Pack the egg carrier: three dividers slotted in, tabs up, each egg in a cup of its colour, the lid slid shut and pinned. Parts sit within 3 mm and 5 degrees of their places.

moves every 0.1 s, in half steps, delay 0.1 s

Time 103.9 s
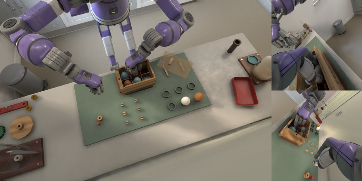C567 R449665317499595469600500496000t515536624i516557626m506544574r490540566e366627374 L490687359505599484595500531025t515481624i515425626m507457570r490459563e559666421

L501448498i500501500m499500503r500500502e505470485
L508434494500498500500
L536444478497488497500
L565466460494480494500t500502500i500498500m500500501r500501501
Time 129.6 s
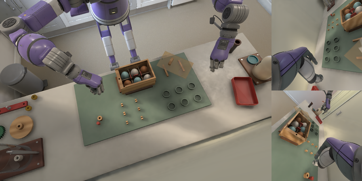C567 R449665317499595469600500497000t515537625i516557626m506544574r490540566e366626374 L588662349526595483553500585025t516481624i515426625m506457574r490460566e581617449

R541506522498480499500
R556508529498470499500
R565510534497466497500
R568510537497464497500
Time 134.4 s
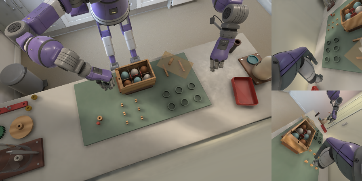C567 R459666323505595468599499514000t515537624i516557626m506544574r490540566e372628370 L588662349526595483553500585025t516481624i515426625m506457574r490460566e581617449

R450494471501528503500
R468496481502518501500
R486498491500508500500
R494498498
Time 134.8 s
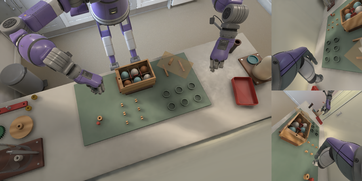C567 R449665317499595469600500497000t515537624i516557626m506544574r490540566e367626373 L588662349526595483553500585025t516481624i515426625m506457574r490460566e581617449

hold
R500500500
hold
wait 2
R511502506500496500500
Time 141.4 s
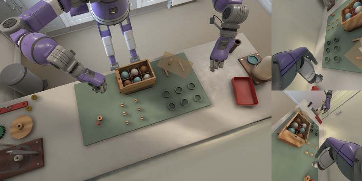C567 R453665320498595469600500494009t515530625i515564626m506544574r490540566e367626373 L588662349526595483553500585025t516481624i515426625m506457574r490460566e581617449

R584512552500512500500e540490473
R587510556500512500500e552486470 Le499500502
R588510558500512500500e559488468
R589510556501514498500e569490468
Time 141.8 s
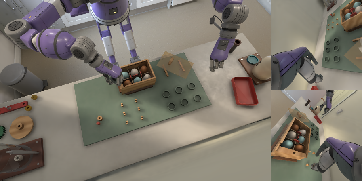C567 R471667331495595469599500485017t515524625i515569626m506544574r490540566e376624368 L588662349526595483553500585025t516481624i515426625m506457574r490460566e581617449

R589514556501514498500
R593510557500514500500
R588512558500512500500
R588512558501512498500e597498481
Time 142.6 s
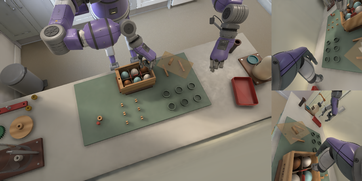C567 R509673356489595471594501466017t515524625i515569626m506544574r490540566e415622358 L588662349526595483553500585025t516481624i515426625m506457574r490460566e581617449

R588516558500512500500
R587524556500512500500
R588524554498512499500
R583528554498512499500e598540542
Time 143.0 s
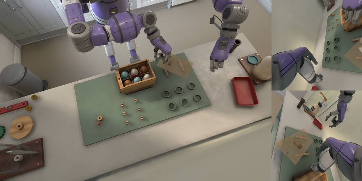C567 R528677368486595472591501458017t515524625i515569626m506544574r490540566e440624362 L588662349526595483553500585025t516481624i515426625m506457574r490460566e581617449

R576536550501512498500
R566542542501510498500e573548547
R540540526e542550533
R515534511
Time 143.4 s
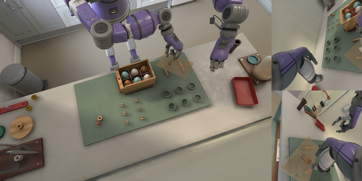C567 R543685378484595474587501450017t515524625i515569626m506544574r490540566e459633372 L588662349526595483553500585025t516481624i515426625m506457574r490460566e581617449

R502522501
hold
hold
R500500500
hold
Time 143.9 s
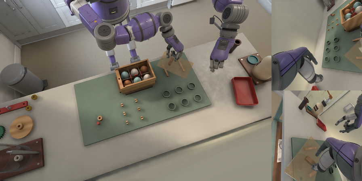C567 R544688379484595473587500451017t515524625i515569626m506544574r490540566e461638373 L588662349526595483553500585025t516481624i515426625m506457574r490460566e581617449

hold
R500508500
R500518500e499522502
R500524500e497532503
R500524500e497530503
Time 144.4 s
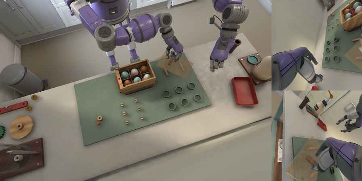C567 R544691379484595473587500451017t515524625i515569626m506544574r490540566e461640374 L588662349526595483553500585025t516481624i515426625m506457574r490460566e581617449

R500522500e499522504
R500520500
R500510500
hold
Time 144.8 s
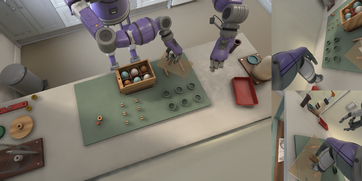C567 R544695379484595473587500451017t515524625i515569626m506544574r490540566e460645374 L588662349526595483553500585025t516481624i515426625m506457574r490460566e581617449

Ri500501500
Rt500507500i500494500
hold
Ri500494500
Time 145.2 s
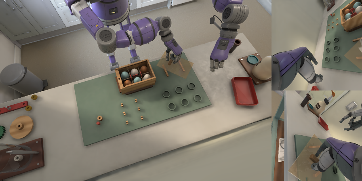C567 R544695379485595473587500451013t515527625i515566626m506544574r490540566e460645374 L588662349526595483553500585025t516481624i515426625m506457574r490460566e581617449

Rt500505500i501494500
Rt500505500i501494500
Rt500500499i501493500
Rt500506498i500493498
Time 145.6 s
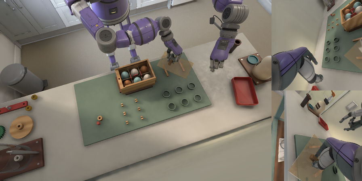C567 R544695379485595473587500451005t515532625i516560626m506544574r490540566e460645374 L588662349526595483553500585025t516481624i515426625m506457574r490460566e581617449

Rt502518494i503483493m500500498r500500498
Rt503530488i505475487m500500497r500500497
Rt504533485i506472485m500500497r500500497
R500494500t503529488i505474488m500500497r500500497
R500482500t502520493i503482493m500500497r500500497
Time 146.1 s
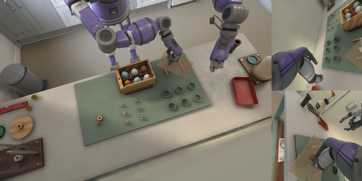C567 R544695379484595473587500451003t515533624i516558625m506544572r490540563e460645374 L588662349526595483553500585025t516481624i515426625m506457574r490460566e581617449

R500460500t501515495i502487495m500500497r500500497
R500436500t502514496m500500497r500501497
R498416499t503516495i503484494m500500497r500501497
R492404498500498500500t503519493i503481492m500500497r500501497e495432488
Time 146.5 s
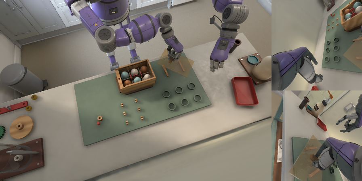C567 R544688379484595473587500451003t514534624i516559626m506544568r490541559e460642374 L588662349526595483553500585025t516481624i515426625m506457574r490460566e581617449

R470420488500492500500t503522492i504478491m500500497r500501498e469432473
R435448475500484500500t504525490i505475489m500500497e429470454
R409476462500478500500t504528489i505473487r500501499e396500443
R398494457500476500500t505530487i506470485m500501498e381510447
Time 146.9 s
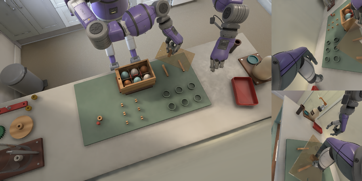C567 R537671376486595472590500456003t514534624i516559625m506545564r490542557e453631368 L588662349526595483553500585025t516481624i515426625m506457574r490460566e581617449

R397498456500474500500e371510456
R392502457501474503500e365510469
R394500457501474503500e365508482
R397502456500474500500e365508494
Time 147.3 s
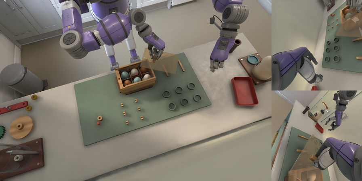C567 R515670367492595470597500474003t515534624i516559626m506546562r490543556e426633358 L588662349526595483553500585025t516481624i515426625m506457574r490460566e581617449

R397504456500476500500e363508506
R395498455500476500500
R397498456502474501500
R397502456501474503500
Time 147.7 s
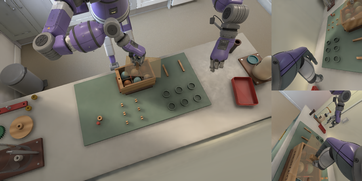C567 R493670357498595469600500493003t515534624i516559626m506546562r490543556e397634359 L588662349526595483553500585025t516481624i515426625m506457574r490460566e581617449

R395500455499474502500
R397500456500474500500
R397500456500474500500
R397500456500474500500
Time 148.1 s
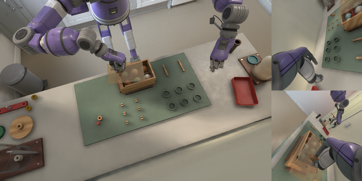C567 R470670348504595469599500512003t514534624i516559626m506546562r490543556e373635369 L588662349526595483553500585025t516481624i515426625m506457574r490460566e581617449

R400504459499478502500e440496548
R411512465499482502500e456492538
R429518473500488500500
R449520481
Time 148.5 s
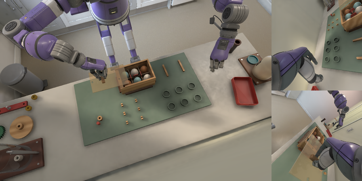C567 R449672339509595470596500528003t515534624i516559626m506546562r490543556e359634380 L588662349526595483553500585025t516481624i515426625m506457574r490460566e581617449

R472514489499498502500
R489508494
R498502499
hold
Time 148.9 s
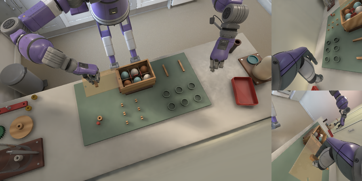C567 R442675336510595470595500531003t515534624i516559626m506546562r490543556e356635383 L588662349526595483553500585025t516481624i515426625m506457574r490460566e581617449

hold
hold
R502500501499502497500
R504502501497502495500
R504504501494504494500
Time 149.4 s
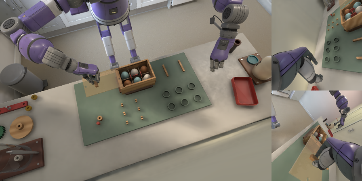C567 R442675336510595470595500530003t515534624i516559626m506546562r490543556e356635383 L588662349526595483553500585025t516481624i515426625m506457574r490460566e581617449

R504506501490504491500
R504504501492504491500
R502504501494502494500
R502508501
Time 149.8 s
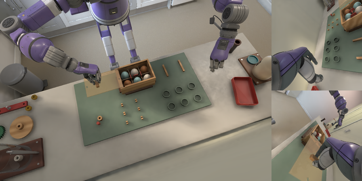C567 R443676336514592464596496527003t515534624i516559626m506546562r490543556e354635386 L588662349526595483553500585025t516481624i515426625m506457574r490460566e581617449

R503514503t506530487
R501510509
R499504515502500501500
R499504510508500502500
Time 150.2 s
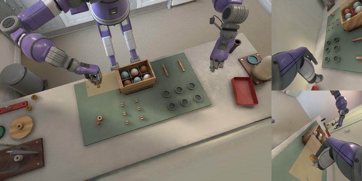C567 R443678337515592463596495527003t515534624i516559626m506546562r490543556e353636387 L588662349526595483553500585025t516481624i515426625m506457574r490460566e581617449

R502508501513500504500
R506508494513500504500
R507504492
hold
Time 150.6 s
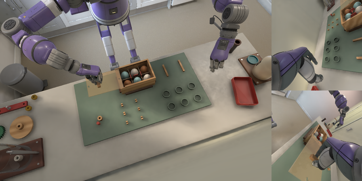C567 R444680338512595471596496527003t515534624i516559626m506546562r490543556e355637385 L588662349526595483553500585025t516481624i515426625m506457574r490460566e581617449

hold
hold
hold
R506500502
R515500505
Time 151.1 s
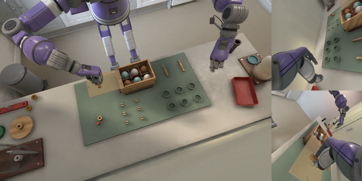C567 R444680337512595471596496527003t515534624i516559626m506546562r490543556e356637384 L588662349526595483553500585025t516481624i515426625m506457574r490460566e581617449

R523500507
R527498509501500498500
R532498510
R542500514
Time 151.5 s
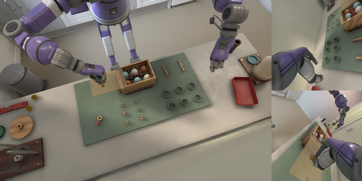C567 R449680339513595471596495527003t515534624i516559626m506546562r490543556e358638382 L588662349526595483553500585025t516481624i515426625m506457574r490460566e581617449

R553500517
R561500520e535500469
R563498520
R563498520
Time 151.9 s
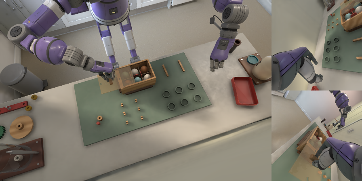C567 R461680343513595471596495527003t515534624i516559626m506546562r490543556e364638376 L588662349526595483553500585025t516481624i515426625m506457574r490460566e581617449

R563500520
R561498520
R561498520
R555498518
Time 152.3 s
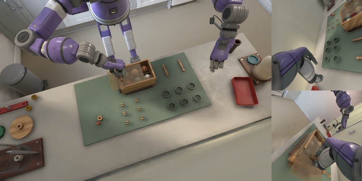C567 R474680347513595471596495527003t515534624i516559626m506546562r490543556e373640370 L588662349526595483553500585025t516481624i515426625m506457574r490460566e581617449

R540500513
R525500508
R515500507e513494494
R511498504
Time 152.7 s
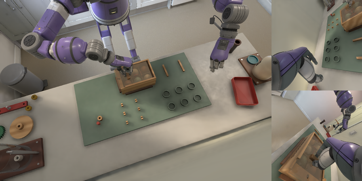C567 R482680349513595471596495527003t515534624i516559626m506546562r490543556e381641366 L588662349526595483553500585025t516481624i515426625m506457574r490460566e581617449

R508498502
hold
hold
hold
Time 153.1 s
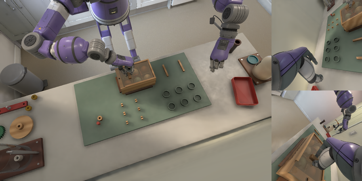C567 R483680350513595471596495527003t515534624i516559626m506546562r490543556e382640365 L588662349526595483553500585025t516481624i515426625m506457574r490460566e581617449

R500500500t504523491i504477490
Rt501508498i501492498
Rt500499500i500501500
Rt500499500i500501500
Rt500499500i500501500
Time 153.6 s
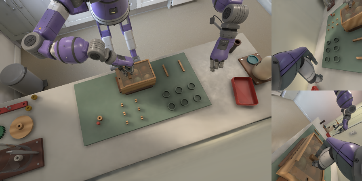C567 R483680350513595471596495527005t515533624i516560626m506546562r490543556e382640365 L588662349526595483553500585025t516481624i515426625m506457574r490460566e581617449

Rt501498500i500502500
Rt500495499i499505499m500500502r500499502
Rt500492499i499507499m500497504r500499505
Rt500494500m500499504r500499505
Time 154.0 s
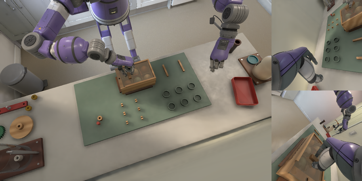C567 R483680350513595471596495527011t515529624i515564625m507545563r490542557e382640365 L588662349526595483553500585025t516481624i515426625m506457574r490460566e581617449

Rt500498500m500499507r500499506
Rm500500505r500499505
Rt500501500m500500503r500499504
R500498500m500500502
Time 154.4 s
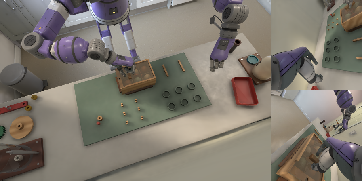C567 R483680350513595471596495527016t515525624i515569625m507543570r490541564e382640365 L588662349526595483553500585025t516481624i515426625m506457574r490460566e581617449

R500488500m500500502
R499476497m500500502
R491466482502504501500m500500502
R477462461506508502500m500500502
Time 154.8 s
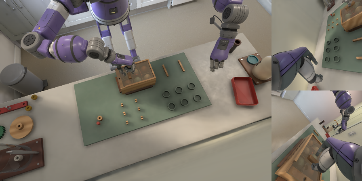C567 R483677349513595471596495527016t515525624i515569625m507543572r490540566e382639365 L588662349526595483553500585025t516481624i515426625m506457574r490460566e581617449

R461478437508514502500
R449496416510518503500t500499500
R444508408512520502500
R444510408512520502500
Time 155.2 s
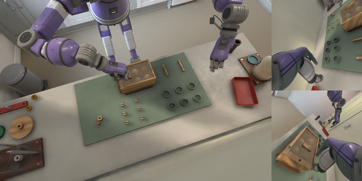C567 R474673335508597476599495516016t515525624i515569625m507543574r490540566e379637366 L588662349526595483553500585025t516481624i515426625m506457574r490460566e581617449

R442512406510522503500e498494499
R444516406510520503500
R445516409510520501500
R445516409512520502500
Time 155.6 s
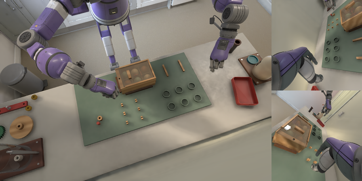C567 R462676315504599484600496501017t515525624i515569625m507543574r490540566e379637366 L588662349526595483553500585025t516481624i515426625m506457574r490460566e581617449

R444516408511522504500
R447518411510520503500
R451524417508518502500
R457532425507516504500
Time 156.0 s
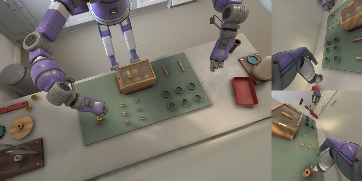C567 R450680296501600492599498485017t515525624i515569625m507543574r490540566e386638363 L588662349526595483553500585025t516481624i515426625m506457574r490460566e581617449

R473536453505512504500
R491532482
R497520495
R499508497
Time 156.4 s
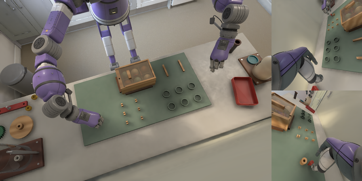C567 R445687288499600496598500479017t515524624i515569625m507543574r490540566e395639360 L588662349526595483553500585025t516481624i515426625m506457574r490460566e581617449

hold
hold
hold
hold
R500508500
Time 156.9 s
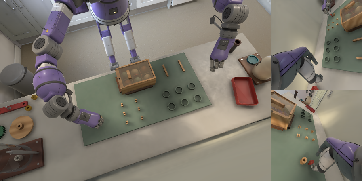C567 R445688288499600495598500479017t515524624i515569625m507543574r490540566e395640360 L588662349526595483553500585025t516481624i515426625m506457574r490460566e581617449

R500516500
R502524501
R502524501
R500524500
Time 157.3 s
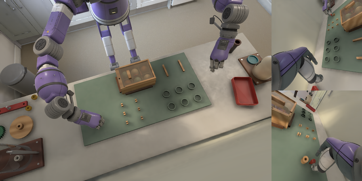C567 R445691288499600495598500479017t515524624i515569625m507543574r490540566e395641360 L588662349526595483553500585025t516481624i515426625m506457574r490460566e581617449

R500518500
R500510500
hold
hold
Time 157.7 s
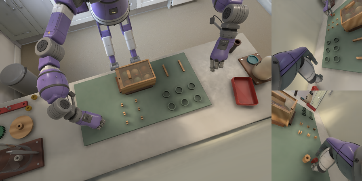C567 R445694288499600495598500479017t515525624i515569625m507543574r490540566e396643361 L588662349526595483553500585025t516481624i515426625m506457574r490460566e581617449

Rt500502500i500498500
Rt500504500i500496500
hold
Rt500504500i500496500
Rt500503500i500496500
Rt500503500i500496500
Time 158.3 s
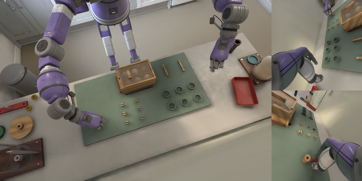C567 R445694288499600495598500479010t515529624i515564625m507543574r490540566e396643361 L588662349526595483553500585025t516481624i515426625m506457574r490460566e581617449

Rt500503500i500496500
Rt500503500i501496500
Rt500503500i501495500
Rt500502499i500497499
